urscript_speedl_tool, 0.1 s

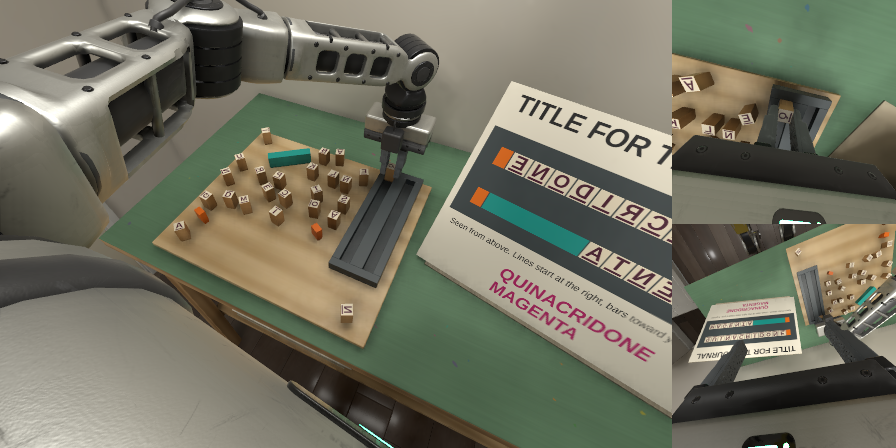R 166 34 250, 0 100 0, -85 0 52, 110. L 109 440 463, 0 100 0, 90 0 -43, 17. Base. Head 32 53. Camera 497, 0 80 60, 100 0 0

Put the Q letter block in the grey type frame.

speedl(in_tool([0.000, 0.000, 0.000, 0.00, 0.00, 0.00]), a=5) # right
rq_move(0) # right
speedl(in_tool([-0.001, -0.001, 0.028, 0.00, 0.00, 0.00]), a=5) # left
rq_move(234) # left
set_base([0.000, 0.000, 0.00])
set_head([0.00, 0.00])
